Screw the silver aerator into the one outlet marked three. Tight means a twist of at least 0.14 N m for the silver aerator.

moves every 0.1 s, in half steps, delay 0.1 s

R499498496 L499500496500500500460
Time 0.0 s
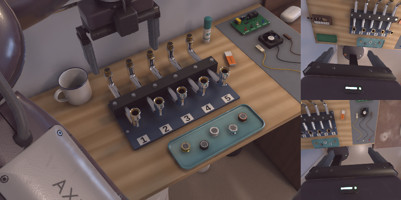C551 R582603415500600500588500547110e625530352 L481604361500600500588500548110e464533288

L505504497500502500460
L515510500500506500460e513494506
L532524504500510500460e523488507
L548538507500516500460e524494516
L564550509500522500460e520508529
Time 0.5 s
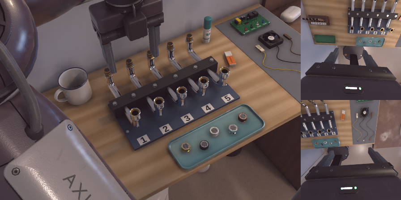C551 R582603415500600500588500547110e626530352 L488609362500600499592500540061e467531289

L574560512502524501471e519520541
L577568513501526498500e516534551
L577568513501528498500
L576570513503528499500
L576570511502528501500
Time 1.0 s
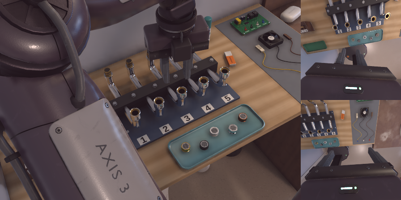C551 R582603415500600500588500547110e625530352 L509628367500600500599500516032e473539302

L574572510500528500500
L572574512501526498500
L570576511501526498500e548540546
L565578512502528501500e556540542
L560582510502528501500e547558544
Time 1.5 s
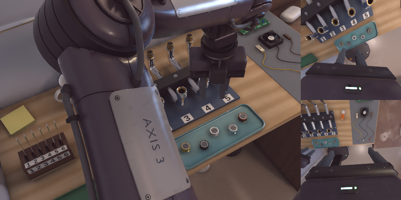C551 R582603415500600500588500547110e625530352 L529649371500600500599500489032e486549315

L558586509501528498500e540574542
L550584507501526498500e532584537
L538582505502524501500e528582530
L525572501502518501500e521572521
L515560498503512499500e517560514
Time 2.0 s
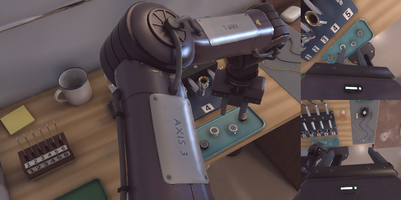C551 R582603415500600500588500547110e625530352 L542673374500600499594500467032e495570324

L507542498e510544507
L503524499e507534504
L501512498500500500500e503522503
Le506510502
L499500497
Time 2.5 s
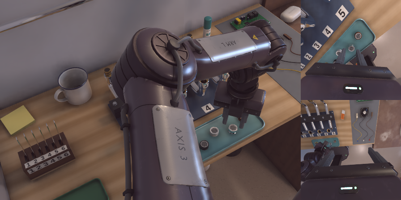C551 R582602415500600500588500547110e625530352 L543680374500600500593500464032e496577325

hold
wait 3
L498498493
hold
hold
hold
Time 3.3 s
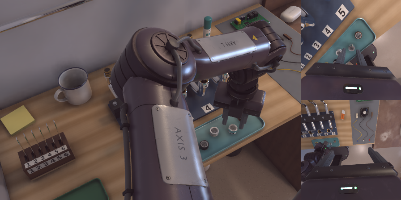C551 R582603415500600500588500547110e625530352 L543680373500600500593500464032e495577325

L501506496
L503514497
L503520497
L501522496e506528502
L499516497e502528501
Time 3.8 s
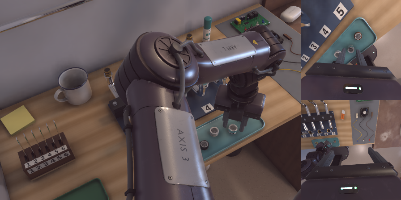C551 R582603415500600500588500547110e625530352 L543684373500600500593500464032e496581326

L499510497e501522503
L499504497
hold
hold
L499500496
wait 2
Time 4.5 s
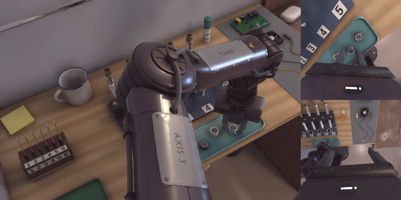C551 R582603415500600500588500547110e625530352 L543686373500600500593500464032e496583326

hold
L500498500
L502498501
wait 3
L499498497500500500467
hold
hold
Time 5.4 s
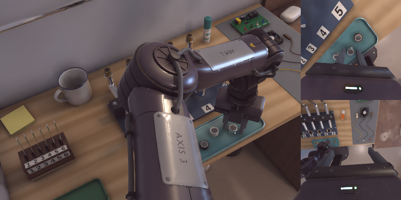C551 R582603415500600500588500547110e625530352 L544686374500600500593500464032e496584326

hold
hold
L499500497
L499494497
L496484499
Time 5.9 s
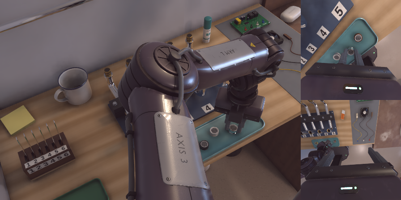C551 R582603415500600500588500547110e625530352 L544685374500600500593500464021e496583326

L492468500502496501500
L486450504502492501500
L474436511500482500500
L462430515498468499500
L451432523500462500500
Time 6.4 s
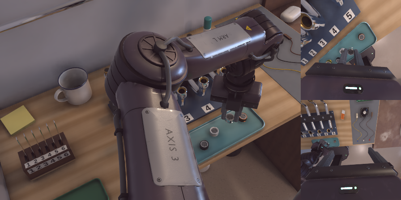C551 R582603415500600500588500547110e625530352 L538671377500600500598500478021e491577325

L444438527500460500500e481470492
L439444527500460500500e490464493
L434446530500460500500e494468494
L434454530500460500500e497476495
L439460529500464500500e504478495
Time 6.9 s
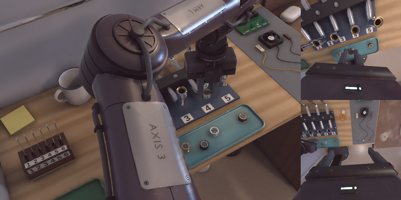C551 R582603415500600500588500547110e625530352 L521656386500600500599500517021e486568322

L446468525500470500500e507486498
L456478520500476500500e510500503
L466486515502482501500e511504505
L477494507
L487498502
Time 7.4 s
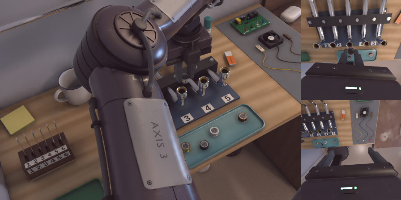C551 R582603415500600500588500547110e625530352 L510651392500600500593500536021e486565322

L495500496500500500500
L497500495
L499500496
hold
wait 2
L499506496
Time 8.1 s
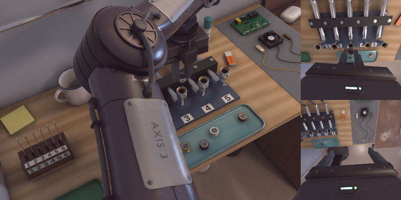C551 R582603415500600500588500547110e625530352 L510652392500600500593500536021e486566322

L500514494
L500524494
L500532494
L499532496
L499524496500500500500
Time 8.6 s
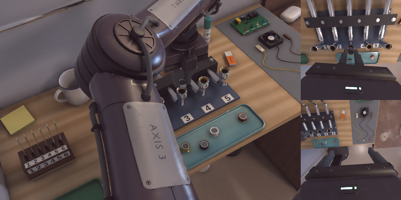C551 R582603415500600500588500547110e625530352 L510659391500600500593500536021e486570322

L499514496
L499508496
L499506496
L499504496
L499504496
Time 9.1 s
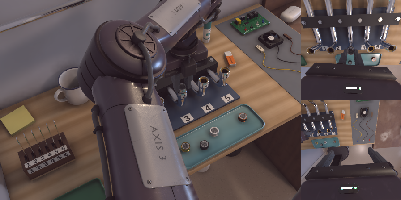C551 R582603415500600500588500547110e626530352 L510662391500600500593500536021e486572323

hold
hold
L499500496500544500500
L499500496500586500500e516482501
L499500496500600500500
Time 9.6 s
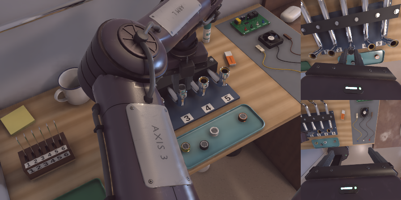C551 R582603415500600500588500547110e626530352 L510662391500600500600500505021e487569323

L499500496500602500500
L499500496500602500500e511500504
L499500496500602500500
L499500496500602500500e506504502
L499500496500602500500e505512504
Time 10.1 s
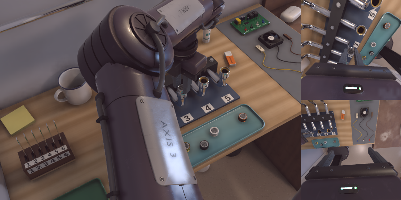C551 R582603415500600500588500547110e625530352 L510662391500600500559500420021e488566322

L499500496500602500500e505510504
L499500496500602500500e509508505
L499500496500602500500e507508504
L499500496500602500500
L499500496500602500500e508504502
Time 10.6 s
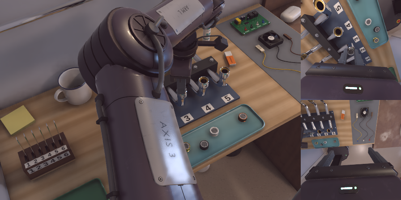C551 R582603415500600500588500547110e626530352 L510662392500600500466500406021e488566322

L499500496500602500500e503512503
L499500496500602500500e505510504
L499500496500602500500e506504502
L499500496500602500500e506504502
L499500496500602500500e506504502
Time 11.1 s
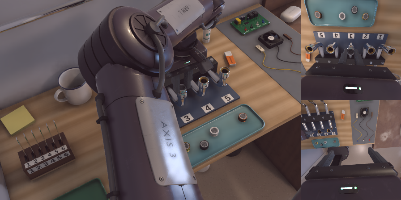C551 R582603415500600500588500547110e626530352 L510662392500600500403500476021e488567322

L499500496500602500500e507510504
L499500496500602500500e507510504
L499500496500602500500e506504502
L499500496500602500500e508504502
L499500496500602500500e507508504
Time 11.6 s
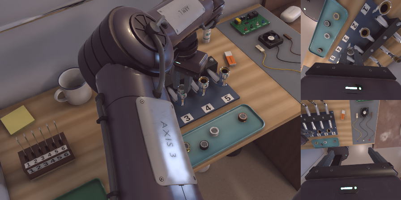C551 R582603415500600500588500547110e625530352 L510662392500600500426500567021e488566322

L499500496500602500500e506504502
L499500496500602500500e508504502
L499500496500602500500e508504502
L499500496500602500500
L499500496500596500500
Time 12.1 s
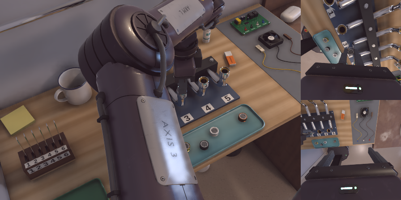C551 R582603415500600500588500547110e625530352 L510662391500600500515500599021e489565322

L499500496500560500500
hold
hold
L499500496500500500500
L499500496500500500514
L499500496500500500511
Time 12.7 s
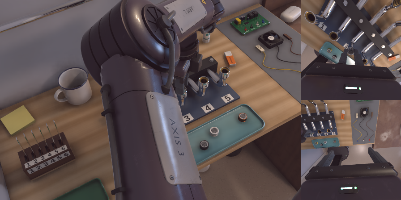C551 R582603415500600500588500547110e625530352 L510662391500600500541500591021e490563322

hold
hold
hold
hold
L499498496500490500500
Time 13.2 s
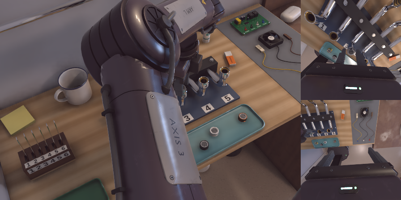C551 R582603415500600500588500547110e625530352 L510663391500600500541500591032e490563322

L501498496500450500500
L499498497500408500500
L499500497500390500500
L499500496500388500500
L497498495500388500500
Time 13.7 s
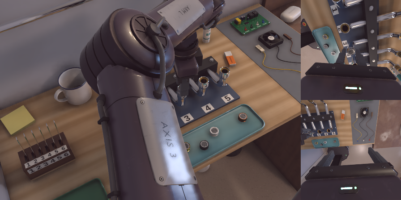C551 R582603415500600500588500547110e625530352 L510663391500600499463501593032e487569323

L497498495502386501500
L499500496500386500500
L499500496500386500500e509514505
L499498496500388500500e510500503
L501498496500388500500e508502502
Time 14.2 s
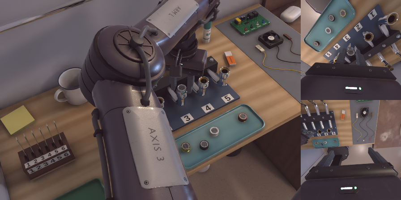C551 R582603415500600500588500547110e626530352 L510663391500600500400500510032e486573323

L499498496500386500500e508506502
L499498496500386500500e508504502
L499498496500386500500e508504502
L499498496500386500500e510502503
L499500496500386500500e508506502
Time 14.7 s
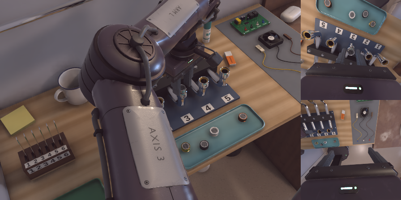C551 R582603415500600500588500547110e626530352 L510663391500600500446500416032e486573323

L499498496500388500500e506504502
L497498495500386500500e508502502
L499498497500386500500e511502504
L499500496500388500500e510504503
L499500496500388500500e506504502
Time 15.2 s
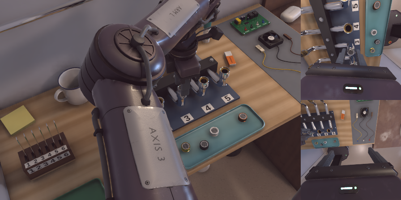C551 R582603415500600500588500547110e625530352 L510663391500600500549500413032e486573323

L497498495500386500500e508504502
L499498496500386500500e510504503
L499498496500386500500e510504503
L499498496500394500500e510504503
L499498496500436500500
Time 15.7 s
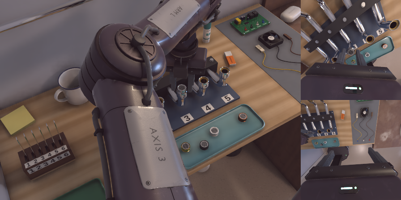C551 R582603415500600500588500547110e625530352 L510663391500600500600500502032e486573323

L499498496500478500500
hold
hold
L499498496500502500468
hold
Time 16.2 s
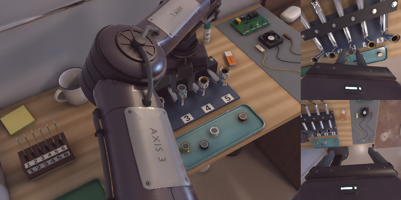C551 R582603415500600500588500547110e625530352 L510663391500600500599500511032e486573323

hold
hold
hold
hold
L499500496501506498500
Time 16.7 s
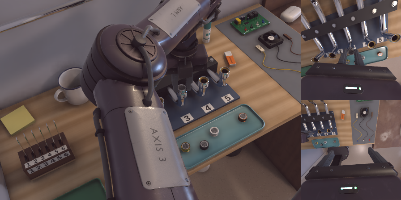C551 R582603415500600500588500547110e625530352 L510663391500600500599500511022e486573323

L499500496500542500500
L499500496500582500500
L499500496500600500500
L499500496500602500500e518478501
L499500496500600500500
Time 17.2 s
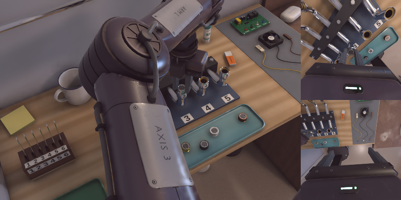C551 R582603415500600500588500547110e625530352 L510663391500600500582500443022e487569323

L499500496502600501500e510492501
L499500496500602500500e506506502
L499500496500602500500e505510504
L499500496500602500500e507508504
L499500496500600500500e505510504
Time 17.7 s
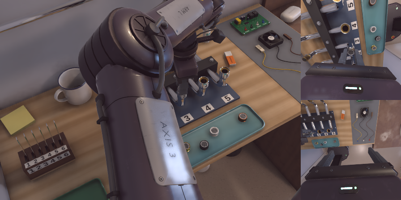C551 R582603415500600500588500547110e625530352 L510663392500600500498500400022e488567323

L499500496500600500500
L499500496500602500500e508502502
L499500496500602500500e505510504
L499500496500600500500e505510504
L499500496500600500500e506504502
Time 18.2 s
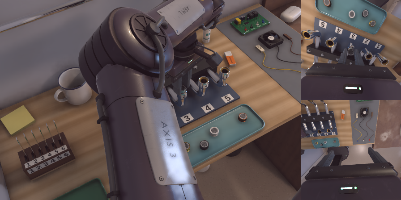C551 R582603415500600500588500547110e626530352 L510663392500600500417500445022e488567323

L499500496500602500500e507510504
L499500496500602500500e507508504
L499500496500602500500e510502503
L499500496500602500500e510504503
L499500496500600500500e507510504
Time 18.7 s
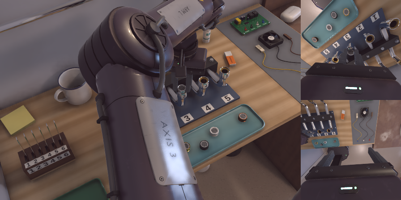C551 R582603415500600500588500547110e625530352 L510663392500600500408500538022e488567322

L499500496500600500500e507508504
L499500496500602500500e506504502
L499500496500602500500e508504502
L499500496500602500500e510504503
L499500496500602500500e510504503
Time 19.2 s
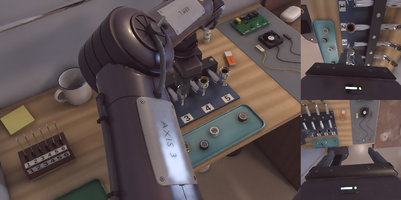C551 R582603415500600500588500547110e625530352 L510663392500600500480500598022e488566322

L499500496500600500500
L499500496500600500500
L499500496500594500500
L499500496500558500500
L499500496500520500500
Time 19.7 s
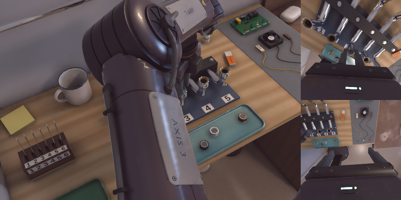C551 R582603415500600500588500547110e625530352 L510663391500600500558500581022e491562322

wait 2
L499500496500500500515
L499500496500500500510
hold
L499500496500498500500
hold
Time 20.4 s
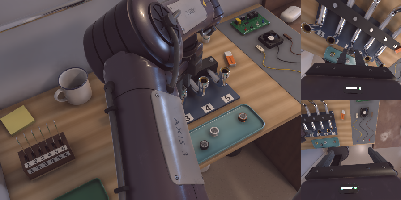C551 R582603415500600500588500547110e625530352 L510663391500600500560500580037e491562322

L499496497
hold
hold
L499498497500474500500
L499498497500428500500
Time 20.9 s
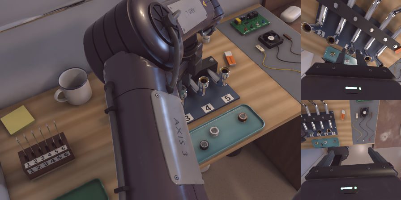C551 R582603415500600500588500547110e625530352 L510663391500600500558500582032e491562322

L499500496500396500500
L499500496500386500500
L499500496500388500500
L499498496500388500500
L499498496500386500500
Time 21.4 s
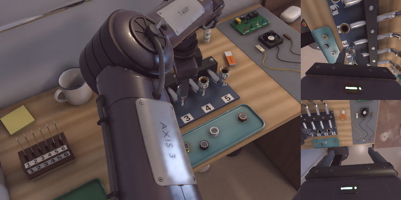C551 R582603415500600500588500547110e625530352 L510663392500600500463500593032e487570323

L499498496500386500500
L497498495500388500500e501516503
L497500495500388500500e506504502
L499498497499386502500e510504503
L501498496499386502500e508504502
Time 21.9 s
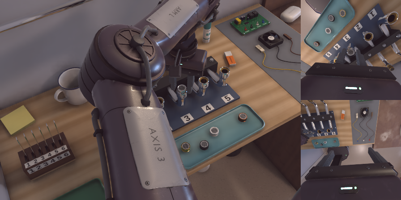C551 R582603415500600500588500547110e625530352 L510663391500600500401500510032e486573323

L501500496500388500500e508502502
L499500496500388500500e506504502
L497498495500386500500e506504502
L497498495500386500500e506504502
L499498497500386500500e508504502
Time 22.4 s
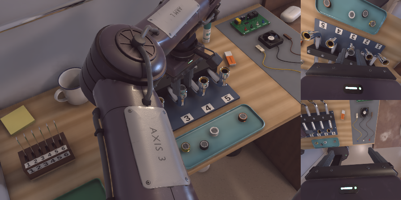C551 R582603415500600500588500547110e625530352 L510663391500600500445500416032e486573323

L499498496500386500500e508506502
L499498496500388500500e508506502
L499498496500386500500e508504502
L499498496500386500500e509506505
L499498496500388500500e509508505
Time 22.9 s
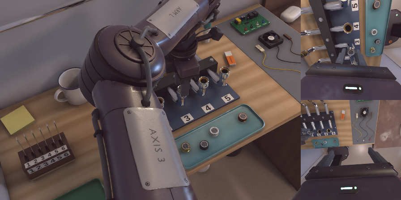C551 R582603415500600500588500547110e626530352 L510663392500600500549500413032e485574323

L499500496500388500500e511504504
L499500496500386500500e511504504
L499498496500412500500e511502504
L499498496500458500500
hold
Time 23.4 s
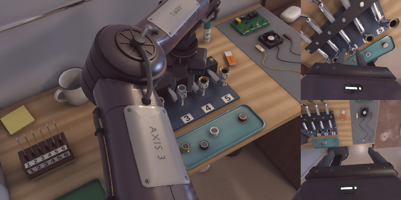C551 R582603415500600500588500547110e626530352 L510663392500600500599500487032e486573323

L499498496
hold
hold
L499500496500500500468
hold
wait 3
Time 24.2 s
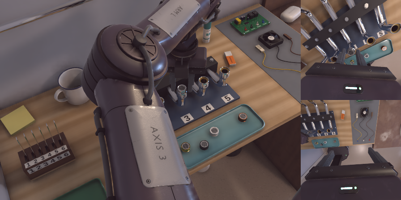C551 R582603415500600500588500547110e626529352 L510663392500600500599500489023e486573323

hold
L499498496500508500500
L499498496500546500500
L499498496500584500500e513482500
L499498496500602500500
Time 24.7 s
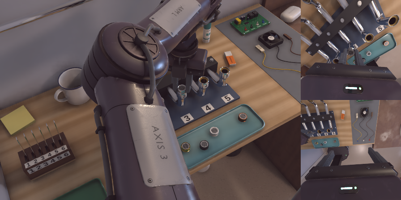C551 R582603415500600500588500547110e626530352 L510663392500600500590500456022e487571323

L499498496500606500500
L499498496500606500500
L499498496500606500500e506496500
L499498496500604500500e502506501
L499498496500604500500e504506501
